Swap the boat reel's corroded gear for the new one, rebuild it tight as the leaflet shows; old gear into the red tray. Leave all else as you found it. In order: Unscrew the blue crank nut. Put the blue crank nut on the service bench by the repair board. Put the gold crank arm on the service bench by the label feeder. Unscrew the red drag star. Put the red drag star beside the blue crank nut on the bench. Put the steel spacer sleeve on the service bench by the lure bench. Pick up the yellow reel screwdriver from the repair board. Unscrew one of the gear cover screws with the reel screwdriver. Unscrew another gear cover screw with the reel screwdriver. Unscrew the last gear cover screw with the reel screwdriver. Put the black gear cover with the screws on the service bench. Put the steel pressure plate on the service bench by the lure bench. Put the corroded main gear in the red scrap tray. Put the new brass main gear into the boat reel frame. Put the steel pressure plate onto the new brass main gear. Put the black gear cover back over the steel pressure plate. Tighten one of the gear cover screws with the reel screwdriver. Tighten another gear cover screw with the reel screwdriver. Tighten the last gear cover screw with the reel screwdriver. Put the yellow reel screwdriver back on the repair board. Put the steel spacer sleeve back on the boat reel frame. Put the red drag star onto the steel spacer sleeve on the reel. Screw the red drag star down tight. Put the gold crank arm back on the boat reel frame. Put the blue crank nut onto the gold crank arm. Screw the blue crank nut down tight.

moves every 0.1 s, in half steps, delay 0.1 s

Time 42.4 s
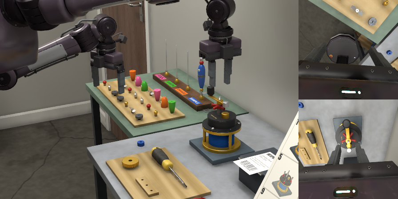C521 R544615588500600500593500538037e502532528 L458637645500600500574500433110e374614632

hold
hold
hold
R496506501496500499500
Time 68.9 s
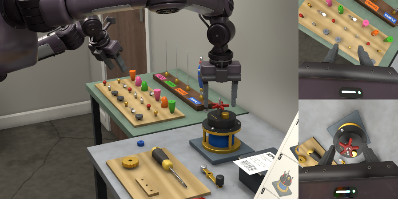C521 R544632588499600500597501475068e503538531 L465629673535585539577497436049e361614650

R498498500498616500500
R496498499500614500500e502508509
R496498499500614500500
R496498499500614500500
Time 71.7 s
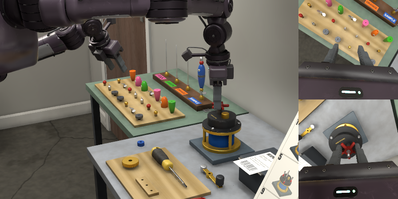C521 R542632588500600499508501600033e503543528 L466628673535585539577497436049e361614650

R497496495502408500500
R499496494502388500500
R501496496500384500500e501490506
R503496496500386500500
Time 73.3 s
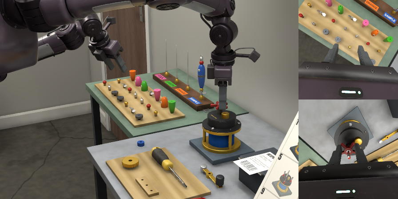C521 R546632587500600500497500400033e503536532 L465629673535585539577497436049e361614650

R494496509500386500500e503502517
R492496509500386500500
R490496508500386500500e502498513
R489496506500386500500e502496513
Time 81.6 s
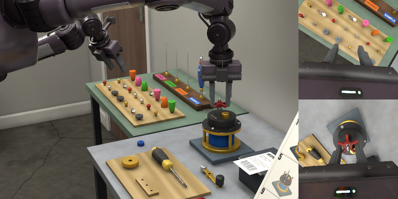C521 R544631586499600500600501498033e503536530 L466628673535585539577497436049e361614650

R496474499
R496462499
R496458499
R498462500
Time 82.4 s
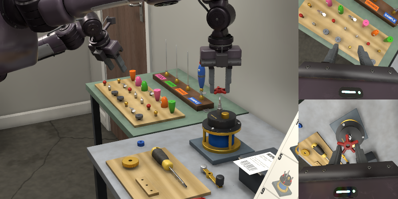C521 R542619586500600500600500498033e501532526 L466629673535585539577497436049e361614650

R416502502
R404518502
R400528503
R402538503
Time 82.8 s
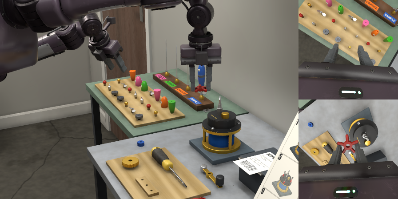C521 R524620586500600500600500498033e499535519 L465628673535585539577497436049e361614650

R406544504
R408550503
R408552503
R408552503
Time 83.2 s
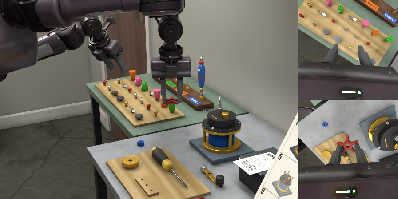C521 R506629587500600500600500498033e499538518 L465628673535585539577497436049e361614650

R408552503e510506531
R410550503e513510539
R410550503e514526543
R410554503
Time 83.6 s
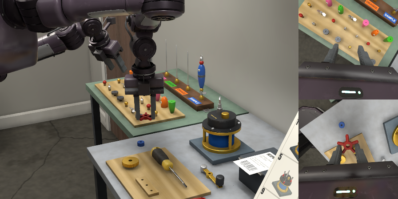C521 R484643588500600499600500498033e503542526 L466628673535585539577497436049e361614650

R414556502e513540551
R431560501e507548546
R449566502
R471560501
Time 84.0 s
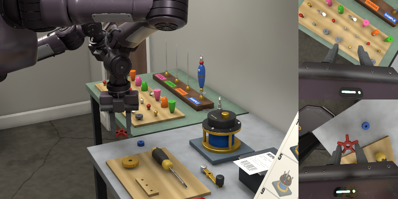C521 R468656589500600499600500498033e504551537 L465628673535585539577497436049e362614650

R486550499
R496530499
R498514500500500500538
hold
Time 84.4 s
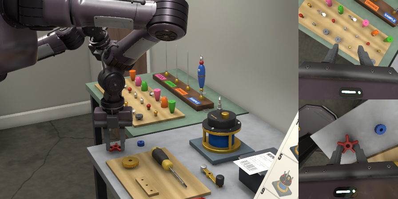C521 R466666589500600500600500498033e504556540 L466628673535585539577497436049e362614650

hold
R498498500
hold
hold
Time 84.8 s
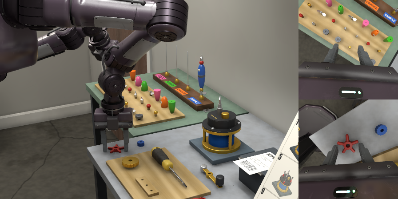C521 R466666589499600499600501498060e504556540 L465628673535585539577497436049e362614650

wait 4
R498500500
hold
hold
R498498500
hold
R498496500
R498486500
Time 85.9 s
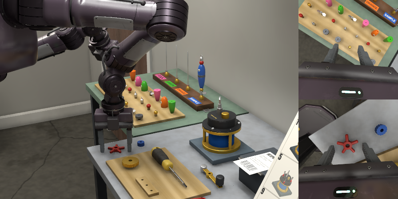C521 R466666589499600499600501498071e504556540 L465628673535585539577497436049e362614650

R498476500
R498472500
R498470500500498500500
R508452500500496500500
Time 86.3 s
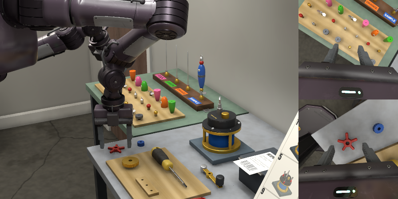C521 R466661589499600500600501498071e504553538 L465628673535585539577497436049e362614650

R520434500500492500462
R545432500500490500500
R567436499500488500500
R582440497498486500500
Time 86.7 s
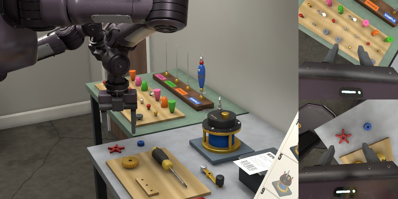C521 R473648589499600500600501504071e503546527 L465628673535585539577497436049e362614650

R588442499498486500500e489470461
R590444499500488498500
R589444501500488498500
R588442499498486500500
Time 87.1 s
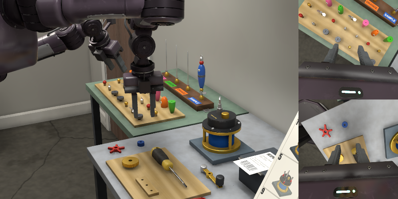C521 R493636588499600500599500514033e500542519 L466629673535585539577497436049e362614650

R588442499498486500500
R590448499500486498500
R592452499500486498500e502476513
R596460498500486498500e505468527
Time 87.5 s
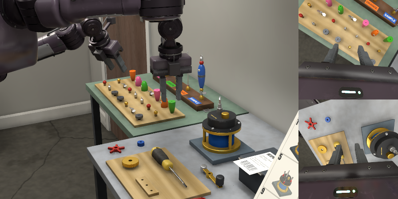C521 R511625588499600500597501524033e500540518 L465628673535585539577497436049e361614650

R600468499500488498500e508476534
R596474498498488500500
R590476499498488498500
R567482501500490498500
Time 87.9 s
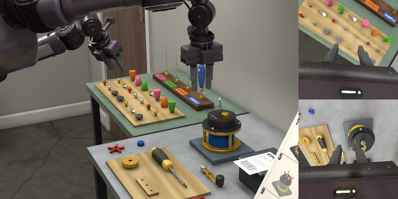C521 R536617588499600500594501534033e501534526 L465629673535585539577497436049e362614650

R539490499500494498500
R517494497
hold
hold
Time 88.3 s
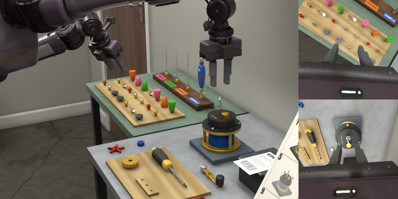C521 R544615588500600500593500538033e502533529 L465628673535585539577497436049e361614650

hold
R496508501
R496518501
R496534499
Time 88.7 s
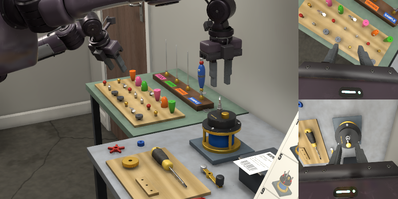C521 R544617588500600500593500538033e502534529 L465628673535585539577497436049e361614650

R496548499
R496558499
R496558499
R496550499
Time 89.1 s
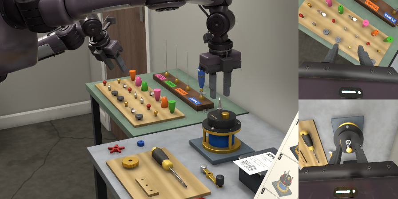C521 R544628588500600500593500538033e503538530 L465628673535585539577497436049e361614650

R496538499
R498522500
R498510500
hold
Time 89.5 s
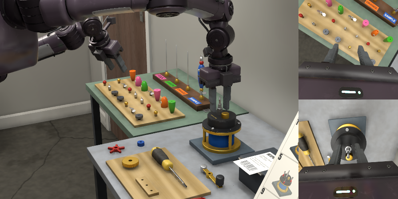C521 R544636588500600500593500538033e503540531 L466628673535585539577497436049e361614650

R496500499
R496498499500500500467
hold
hold
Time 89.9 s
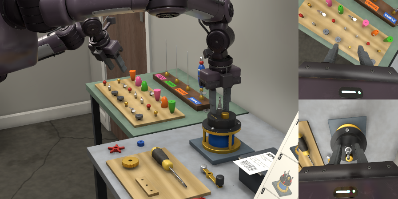C521 R544636588500600500593500538033e503540531 L465628673535585539577497436049e361614650

hold
hold
hold
hold
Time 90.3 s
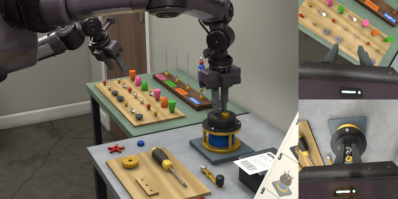C521 R544636588500600500593500538015e503540531 L465628673535585539577497436049e361614650

hold
R498484500
R498470500
R496456499
R496446499e498476502
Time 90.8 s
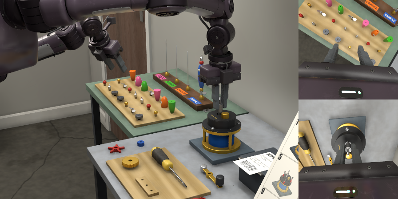C521 R544631588500600500593500538015e503538530 L466628673535585539577497436049e361614650

R496442499e498478502
R496444501e498482502
R496460499
R495472505
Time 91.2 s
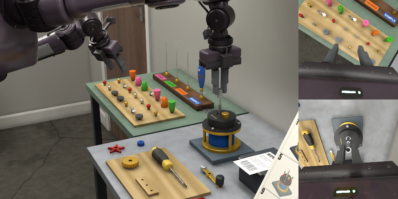C521 R544621588500600500593500538015e502535529 L465628673535585539577497436049e361614650

R486480522
R474484540
R460502560
R453522574
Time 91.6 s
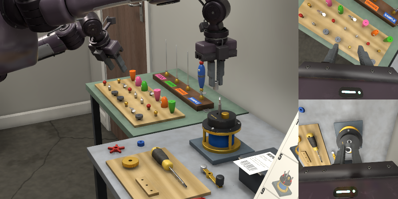C521 R540617594500600500593500538015e503533531 L466628673535585539577497436049e361614650

R454546571
R459564563
R465576554
R468582551
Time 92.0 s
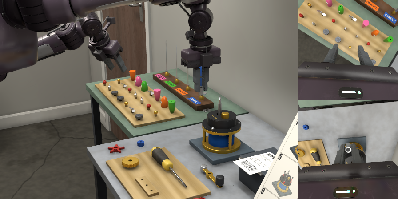C521 R531629609500600499593501538015e504536543 L465629673535585539577497436049e361614650

R468584549
R469584545e497536560
R477584534
R486582522
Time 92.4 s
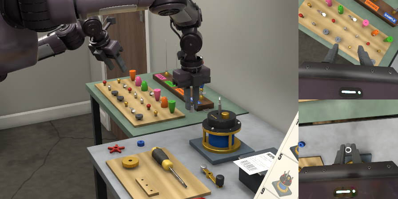C521 R525648619500600499593501538015e504544555 L465629673535585539577497436049e361614650

R492570509
R496552499
R496530497
R496514499500500500518
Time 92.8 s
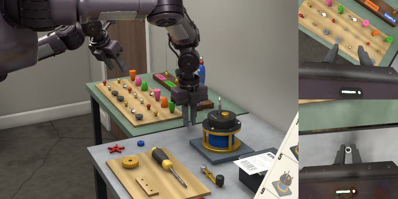C521 R524663621500600500593500538015e503553562 L466628673535585539577497436049e361614650

hold
hold
hold
hold
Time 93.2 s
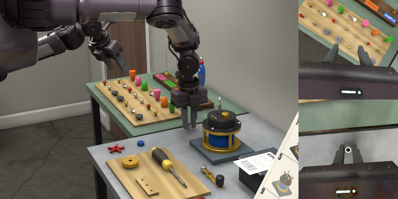C521 R524664622500600500593501538033e503553563 L465628673535585539577497436049e361614650

hold
hold
hold
R498482500 L493502505503498496500
R498468500 L488506512503498493500
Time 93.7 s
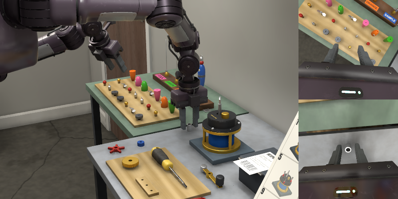C521 R524664621500600499593501538033e503553563 L465629673535585539577497436049e361614650

R496466499 L476514520505496485500
R494468499 L469522525506496479500
R495454495 L461524521503498472500
R492436488502500500517 L460524509500500467500
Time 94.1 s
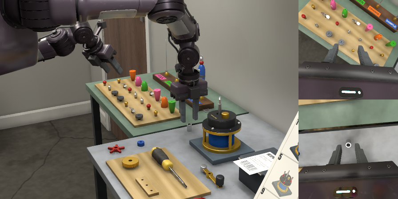C521 R524655621500600500593500538033e504548559 L460633678547577543578487438049e347616650

R484432466 L462522487497504465500
R478440447502500500500 L466520465491506464500e420516405
R471460429 L470516443482508464500e431508395
R466478420502498502500 L477512426477512463500e440498399
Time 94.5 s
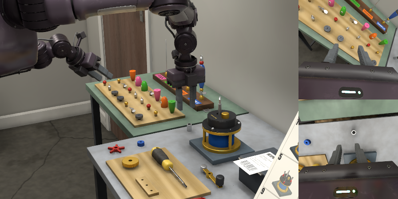C521 R519642611500600501593500538040e505542544 L452638672568565535568462437049e328619631

R463490416 L482510411471514462500e447490414
R462496411 L486504402464514463500e452484434
R462498411502500500500 L489496398460514464500e457480449
R462500413 L490492394458514463500e461480458
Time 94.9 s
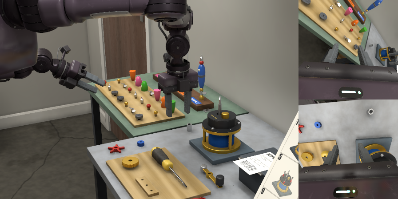C521 R512641591499600503592500539050e501543523 L449639651586549512547431446049e317616615

R462500413502500502500 L490484394458512465500
R462498413502498502500 L489478396455512467500
R463498416 L487470400453514467500
R464498422502500500500 L484466405453512467500
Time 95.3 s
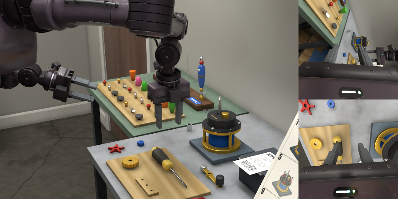C521 R505641575498600505592500539050e494546507 L448635630595529494525409467049e311612608

R473498442 L483466417457510469500
R483500462 L483468431463510472500
R491500484 L486476455475508481500
L492484476486504489500
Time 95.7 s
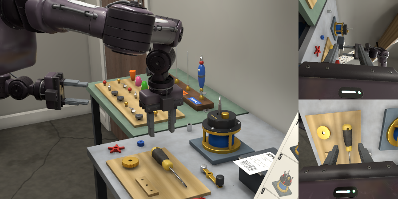C521 R500641563498600505592500539050e483550493 L444627613598503481502400496049e307608601

L496494489493502495500
R498498500 L497498495
L496498497500500500500
hold
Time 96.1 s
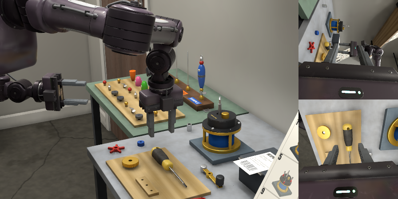C521 R500641563498600505592500539050e484550493 L444627611598500480500400500049e307608601

R498500500
R498508498 L498500502
R499520496
R499536496
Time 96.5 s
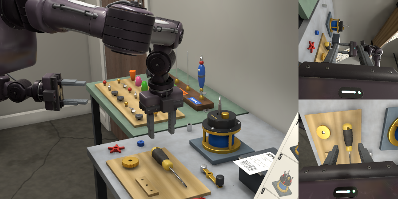C521 R500644563498600505592500539050e484550493 L444627611598500480500400500049e307608601

R498552500
R496560501500502500500
R496562501
R496554501
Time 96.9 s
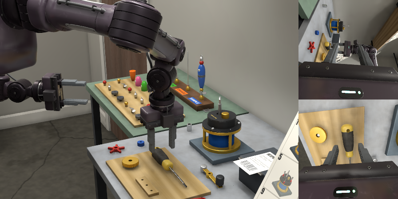C521 R500657563497600505592501538050e488550498 L444627611598500480500400500049e307608601

R498544502
R498526502
R496512501
hold
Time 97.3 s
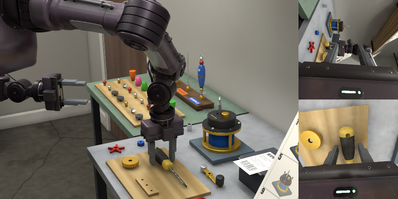C521 R500664563498600505592500538050e491550501 L444627611598500480500400500049e307607601

R498500500
R498498502500500500460
R498498502500500500460
R498498500500500500460
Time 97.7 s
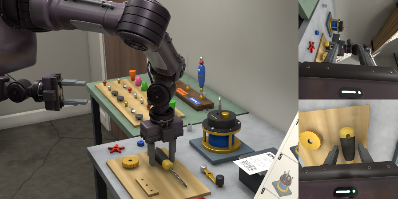C521 R500664563497600505592500538050e491550501 L444627611598500480500400500049e307608601

hold
R498498500500500498463
hold
hold
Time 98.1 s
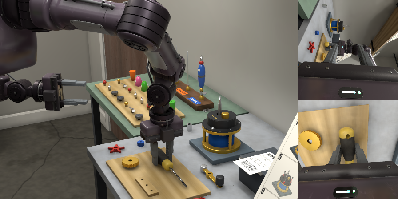C521 R500664563498600505592500538033e491550501 L444627611598500480500400500049e307608601

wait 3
R498486500
R498474500
R496472499
R496472501
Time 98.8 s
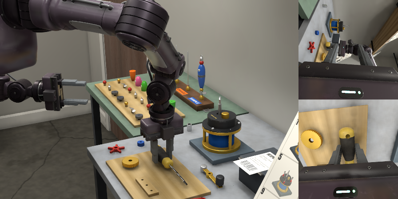C521 R500660563498600505592500538033e489550499 L444627611598500480500400500049e307608601

R492462509500502500500
R484452521500506500500
R466454540498512500500
R449460562496518501500
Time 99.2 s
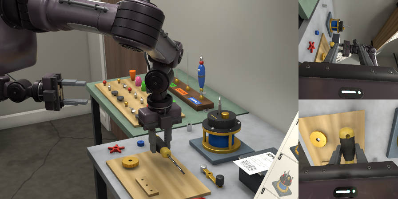C521 R498653565498600506593500536033e488549498 L444627611598500480500400500049e307608601

R443464575496522501500
R440466578498524500500
R436466577498526500500e541498585
R436466577498526500500
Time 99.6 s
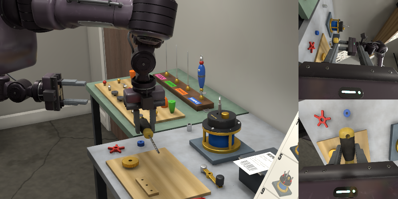C521 R487645581499600504598501521033e497548511 L444627612598500480500400500049e307608601

R436468577498524500500
R436468579498524500500
R436466579498526500500e513468625
R438466580498526500500e502446629
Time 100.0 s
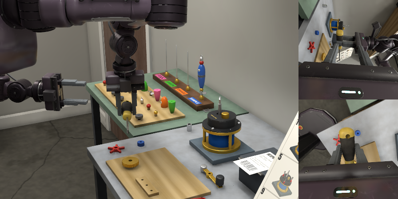C521 R473638598499600502600501502033e504547535 L444627611598500480500400500049e307607601

R441466576498524500500e486442624
R442470568498522500500e480450606
R458478551498516500500e479472577
R474484532500510500500e483478546
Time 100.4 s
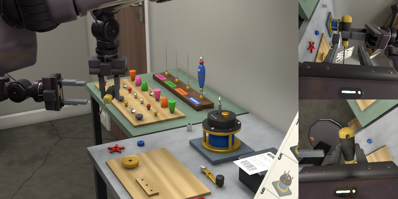C521 R459631616500600500598500483033e501534565 L444627612598500480500400500049e307607600

R488492512
R496496501500502500500
hold
hold
